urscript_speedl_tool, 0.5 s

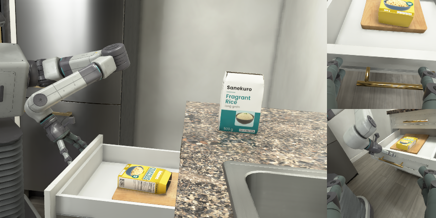R -571 294 869, 71 39 58, 57 15 -81, 126, tips 0 -75 146, 12 74 147, -12 74 147. L -293 457 1073, 66 75 -5, -8 0 -100, 126, tips 0 75 145, 12 -76 146, -12 -74 146. Camera 546, 2 23 97, 100 -7 0

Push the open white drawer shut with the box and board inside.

speedl(in_tool([0.001, 0.001, 0.002, 0.00, 0.00, 0.00]), a=5) # right
rq_move(0) # right
set_thumb([0.000, 0.000, 0.000]) # right
set_index([0.000, 0.000, 0.000]) # right
set_middle([0.000, 0.000, 0.000]) # right
speedl(in_tool([0.174, -0.002, 0.164, 0.01, 0.34, 0.00]), a=5) # left
rq_move(0) # left
set_thumb([0.000, 0.000, 0.000]) # left
set_index([0.000, 0.003, 0.001]) # left
set_middle([0.000, 0.000, 0.000]) # left
